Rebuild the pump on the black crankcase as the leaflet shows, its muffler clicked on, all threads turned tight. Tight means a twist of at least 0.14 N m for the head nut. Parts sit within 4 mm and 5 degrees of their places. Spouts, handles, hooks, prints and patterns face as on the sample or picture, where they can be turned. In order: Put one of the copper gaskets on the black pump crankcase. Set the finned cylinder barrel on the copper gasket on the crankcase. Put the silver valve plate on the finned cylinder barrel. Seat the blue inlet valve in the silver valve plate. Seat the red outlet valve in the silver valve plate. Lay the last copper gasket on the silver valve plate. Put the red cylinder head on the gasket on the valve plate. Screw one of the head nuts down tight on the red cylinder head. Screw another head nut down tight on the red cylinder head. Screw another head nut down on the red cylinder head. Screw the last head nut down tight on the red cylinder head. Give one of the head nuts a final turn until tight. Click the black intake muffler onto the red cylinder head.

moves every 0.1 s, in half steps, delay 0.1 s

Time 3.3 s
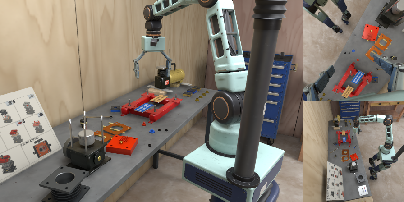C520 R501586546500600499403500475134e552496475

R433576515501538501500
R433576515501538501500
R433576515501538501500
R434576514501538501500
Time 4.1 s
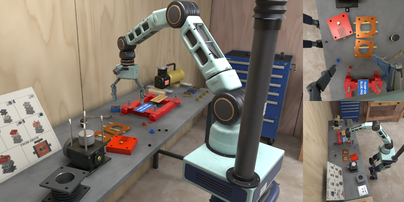C520 R472619552501600499405501532128e528513492

R437572514503536503500
R443564511501532501500
R453554510501528501497
R467538508501518501497
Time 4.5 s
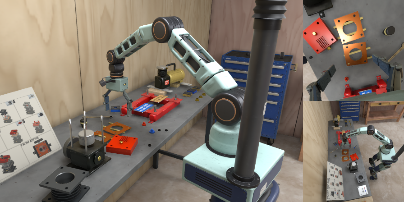C520 R459634554501600499417501555128e516526497

R480522505501512501500
R490510501
hold
R501500501
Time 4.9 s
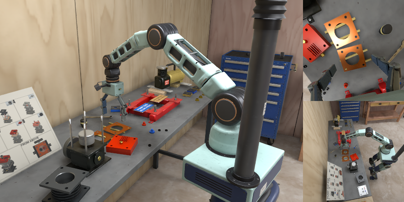C520 R455639555500600500421500562125e512532498

hold
hold
hold
R504516502
R510532505
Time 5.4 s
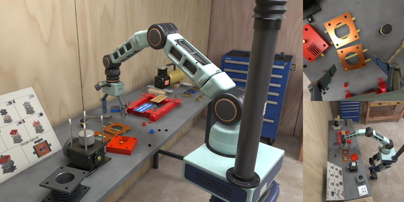C520 R455639555500600500421500562125e512532499

R514546506
R514548506
R512544505500502500500
R508538503
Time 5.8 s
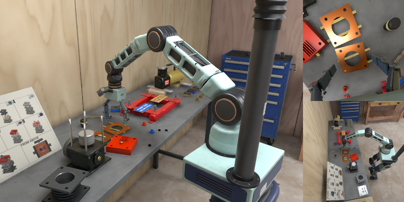C520 R457647556500600500421500562125e511535501

R504528502500500500500
R501520501
R500510500
hold
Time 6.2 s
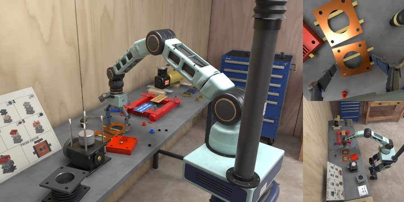C520 R459654557500600500422500562125e510538502

hold
R500500500500500500480
hold
hold
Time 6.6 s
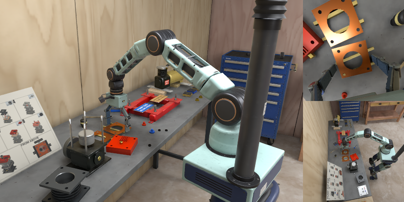C520 R459654557500600500422500562122e510539502

hold
hold
hold
R500512500501500501497
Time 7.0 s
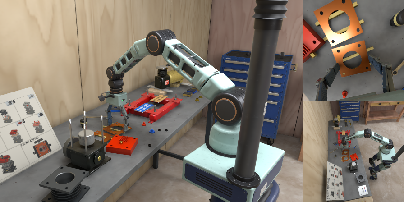C520 R459653557501600499422501562105e510539502

hold
hold
hold
R500504500
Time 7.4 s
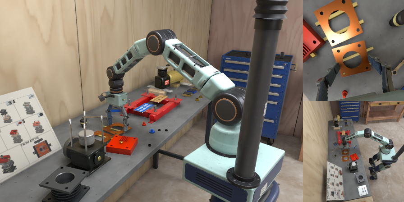C520 R459653557500600499422501562104e510538502

R500496500501500501512
R501492499
R503490497500500500521
R504494499500500500500
